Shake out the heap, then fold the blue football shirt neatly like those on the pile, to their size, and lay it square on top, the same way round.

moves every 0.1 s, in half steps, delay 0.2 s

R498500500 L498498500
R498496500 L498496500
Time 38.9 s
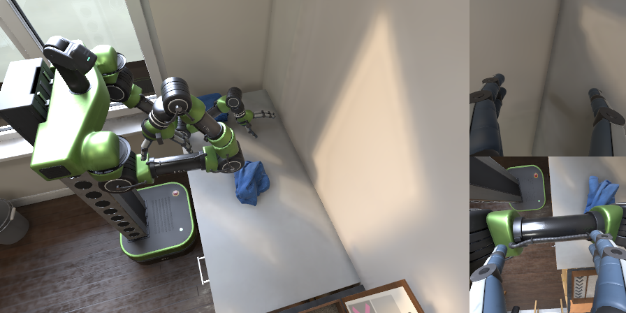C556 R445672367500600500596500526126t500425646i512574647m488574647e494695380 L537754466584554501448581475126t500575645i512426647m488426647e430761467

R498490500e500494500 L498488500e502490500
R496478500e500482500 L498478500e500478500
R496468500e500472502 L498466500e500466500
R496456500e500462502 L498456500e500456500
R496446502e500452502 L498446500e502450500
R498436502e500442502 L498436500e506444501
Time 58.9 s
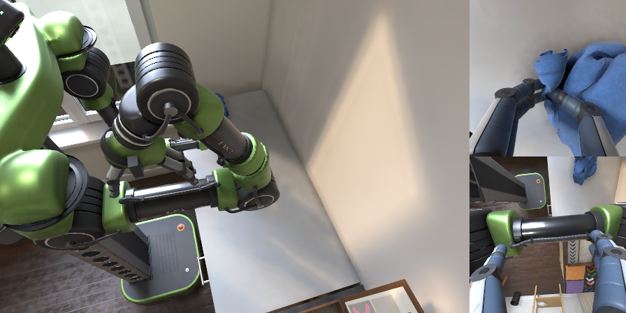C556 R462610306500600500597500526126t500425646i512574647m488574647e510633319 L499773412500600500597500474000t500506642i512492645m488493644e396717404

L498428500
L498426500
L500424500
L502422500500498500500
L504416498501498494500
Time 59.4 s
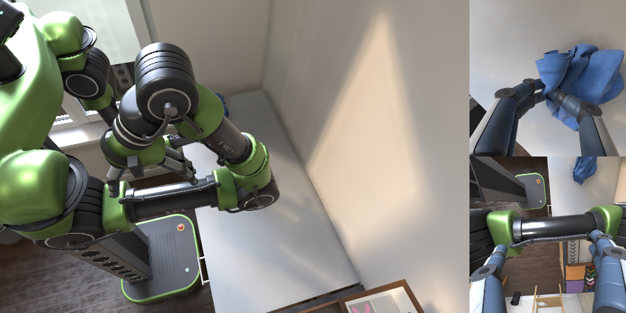C556 R462610306500600500597500526126t500425646i512574647m488574647e510633319 L499756412500600500597500474000t500506642i512492645m488493644e398717404

L508410497503500490500
L510404495503500486500
L512400495505500486500
L512398495505500486500t500487493
L512398495505500486500
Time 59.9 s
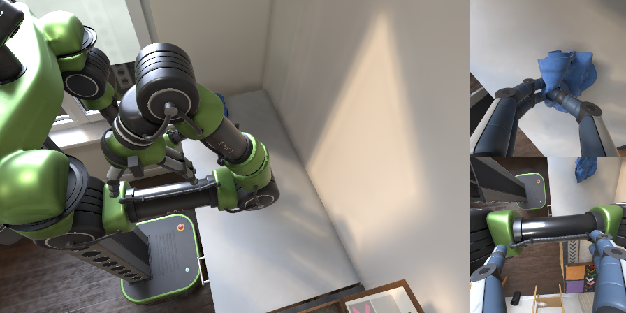C556 R462610306500600500597500526126t500425646i512574647m488574647e510633319 L501739412506600501597494475000t500506642i512492645m488493644e400717405

L512398495503500484500
L512398495503500484500
L514398495503500484500
L515398493503500486500
L513398493505500486500
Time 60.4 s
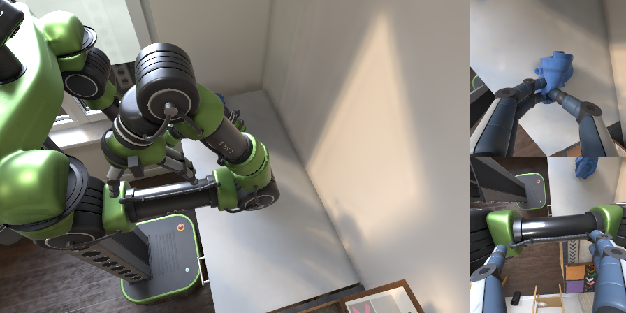C556 R462610306500600500597500526126t500425646i512574647m488574647e510633319 L505717411518598505595484475000t500506642i512492645m488493644e407716405

L512398495505500486500
L512398495505500484500
L514396495503500484500
L512396495503500484500
L512396495503500486500
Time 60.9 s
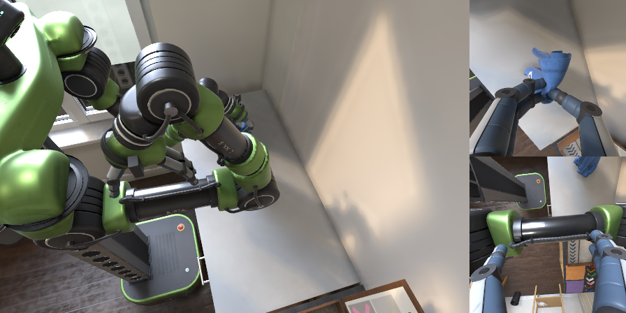C556 R462610306500600500597500526126t500425646i512574647m488574647e510633319 L508695410528596508593475474000t500507642i512492645m488493644e419713406

L512398495503500486500
L514398495503500484500
L512398495505500484500
L512398495505500484500
L513398493505500484500
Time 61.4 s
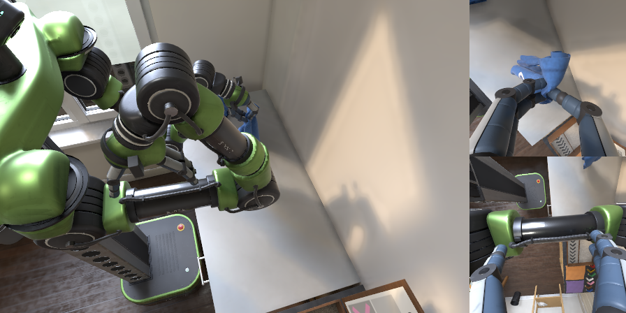C556 R462610306500600500597500526126t500425646i512574647m488574647e510633319 L512673409539592511590465473000t500507642i512492645m488493644e435706406

L512398495503500484500
L512398495503500484500
L512398495503500486500
L512398495505500484500
L510404495505500486500
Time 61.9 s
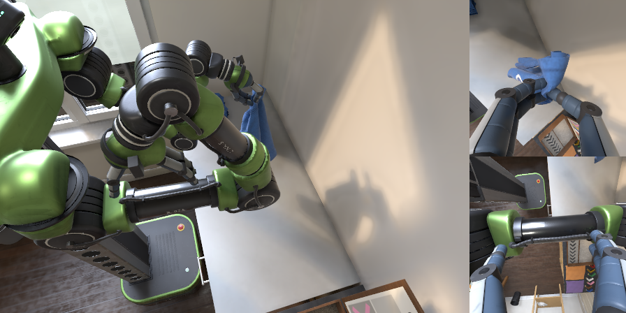C556 R462610306500600500597500526126t500425646i512574647m488574647e510633319 L516648408550586514585455472000t500507642i512492645m488493644e454692405

L506432497503500490500
L502464498501500494500
hold
hold
hold
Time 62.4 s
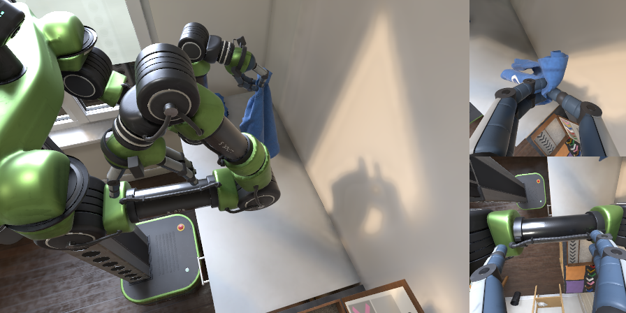C556 R462610306500600500597500526126t500425646i512574647m488574647e510633319 L518636407555582515582450471000t500507642i512492645m488493644e462684403

hold
hold
hold
hold
hold
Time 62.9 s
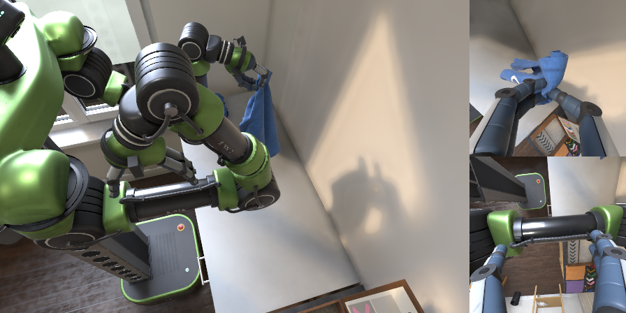C556 R462610306500600500597500526126t500425646i512574647m488574647e510633319 L518635407556582515582450471000t500507642i512492645m488493644e462684403

hold
hold
hold
hold
hold
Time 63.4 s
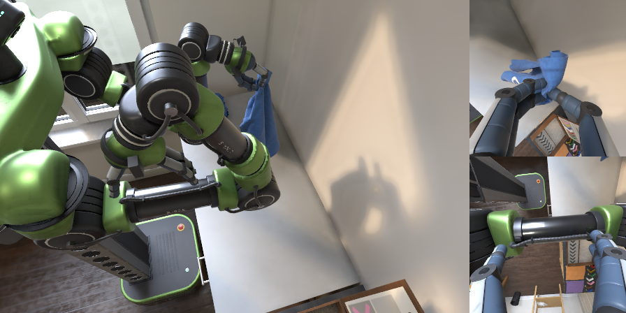C556 R462610306500600500597500526126t500425646i512574647m488574647e510633319 L518635407556582515582450471000t500507642i512492645m488493644e462684403

hold
hold
hold
hold
hold
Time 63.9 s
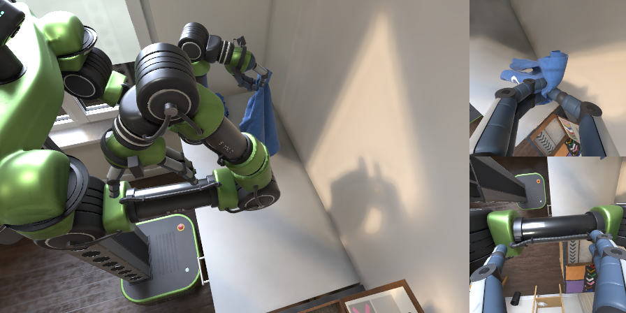C556 R462610306500600500597500526126t500425646i512574647m488574647e510633319 L518635407556582515582450471000t500507642i512492645m488493644e462684403

hold
hold
hold
R496500502500502502500t500501500i500499500m500499500
R490502505499508512500
R485504509498516524500
